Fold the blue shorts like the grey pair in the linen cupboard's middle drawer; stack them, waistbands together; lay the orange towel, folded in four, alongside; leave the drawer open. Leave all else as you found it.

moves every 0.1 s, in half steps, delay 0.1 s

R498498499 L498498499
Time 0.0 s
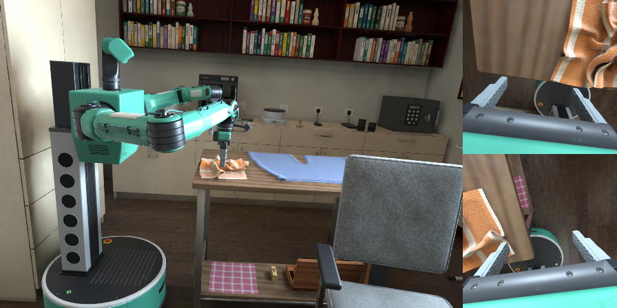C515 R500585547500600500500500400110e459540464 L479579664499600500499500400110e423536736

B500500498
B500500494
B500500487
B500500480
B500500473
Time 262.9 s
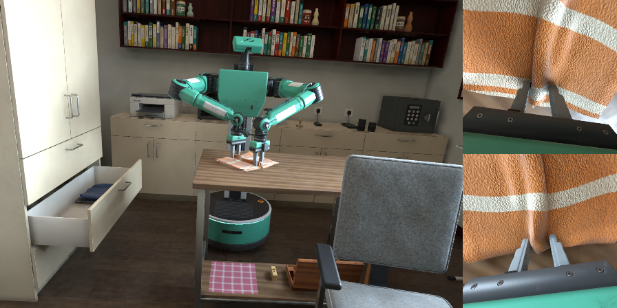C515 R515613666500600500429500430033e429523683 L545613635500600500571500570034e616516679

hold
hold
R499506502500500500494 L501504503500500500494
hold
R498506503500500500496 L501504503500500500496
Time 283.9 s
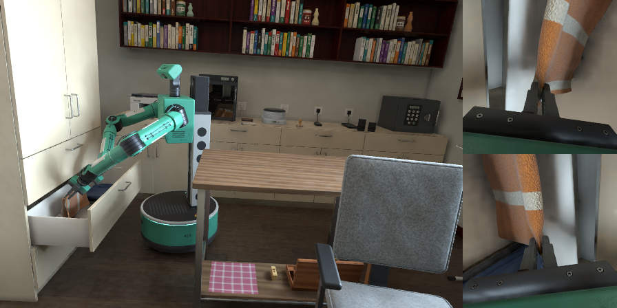C515 R278686700434575501425434501009e301596778 L277686656434575500575566499008e383592624

L499496502501500503500
R502498501
hold
hold
hold
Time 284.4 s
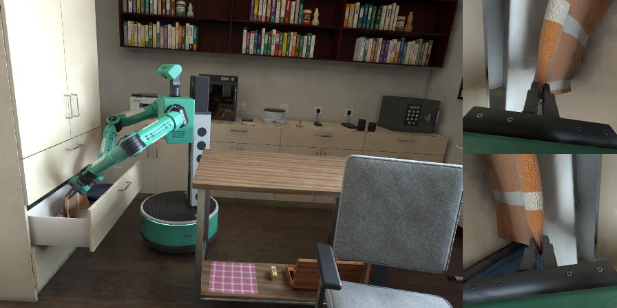C515 R278686700433574501426433500009e301596778 L277686656433574501574567500008e384592624

hold
hold
hold
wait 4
R490500501499500504500 L490500501499498504500
R477504499500500507500 L478504500500498507500
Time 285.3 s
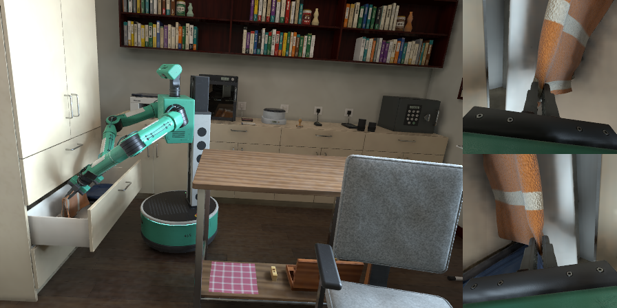C515 R278686700433574501426433500009e301596778 L277686656433574501574567500008e384592624

R468512500501500510500 L469510499499500509500
R468516500499500512500e514528497 L467516499499500512500
R473524501499500509500e517542504 L471526500501500510500
R482532502500500507500 L483532500500500507500
R503530502500500500500 L506528499498500499500
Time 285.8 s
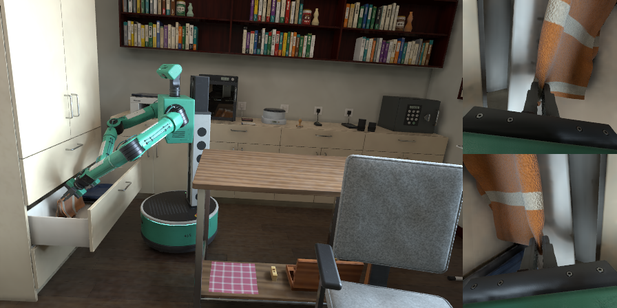C515 R270691700428570501430428500009e304601778 L270691656428569501569572500008e381600628

R529522500499500490500 L529522500499500490500
R542514502498500484500 L542512502498500484500
R547510502499500480500 L547510502499500480500
R547510502500500478500 L548508501500500478500
R545508501500500478500 L543508500500500478500
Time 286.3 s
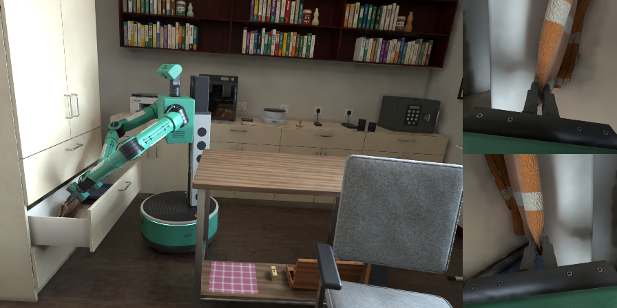C515 R277697700435576500424435500009e305606779 L277697656435576500576565500008e380597628

R542508502500500478500 L542510502500500478500
R538510501498500477500 L539510500498500477500
R535510502500500478500e499504504 L536508500498500477500
R531508501501500481500e499502502 L529506503499500480500e478478507
R522504500500500486497 L523506501500500486500e491490503
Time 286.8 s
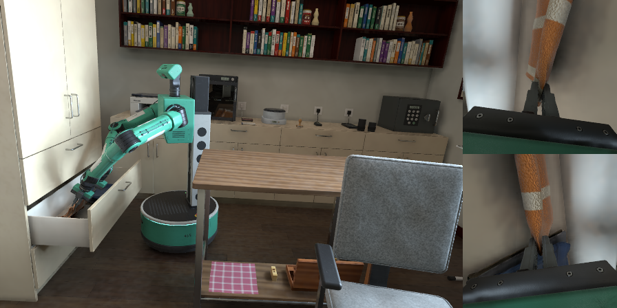C515 R288700700452588500412452501009e304607781 L287700655452588500588548500008e375587627

R515504503499500490500 L516504501499500490500e492500504
R509500501500500493500 L509500501e492500504
L503498502499500497500e495502504
Le499502502
R501498503498500499500
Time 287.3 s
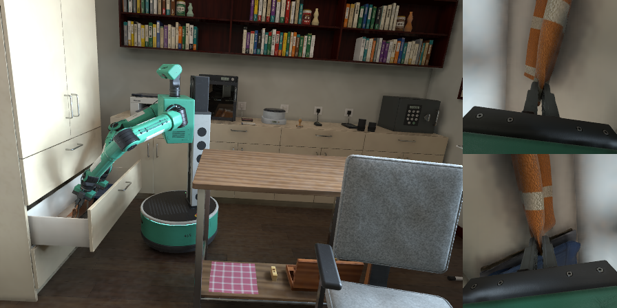C515 R291701700459591501409459500009e304608781 L291701655459591500591541499008e375586627

hold
hold
hold
L502498501499500497500
hold
